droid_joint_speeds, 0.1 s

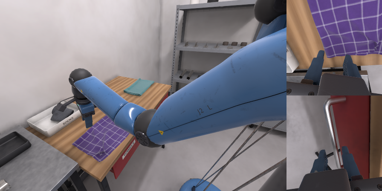R joints -3 -14 101 -2 -57 -87, 451 -203 783, 50 0 -87, 87 0 50, 32. L joints -8 36 73 -3 -97 -107, 672 137 966, 20 1 -98, -89 41 -18, 42. Torso joints 726. Base. Camera 212 407 1361, 43 -75 -50, -88 -48 -4

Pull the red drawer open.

[-0.01, 0.18, -0.44, -0.01, 0.26, 0.02, 0.66, -0.14, 0.03, -0.15, -0.04, 0.20, -0.56, 0.56, 0.000, 0.000, 0.000, 0.00]
